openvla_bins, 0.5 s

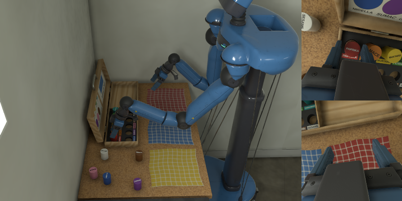R 17 -107 2129, -57 67 48, -3 -60 80, 94. L -213 181 1844, -38 75 55, -3 -60 80, 47. Base. Camera 2154, 1 -80 -60

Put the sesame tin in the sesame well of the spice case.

128 128 128 128 128 128 255 107 157 73 128 128 128 147 128 128 128
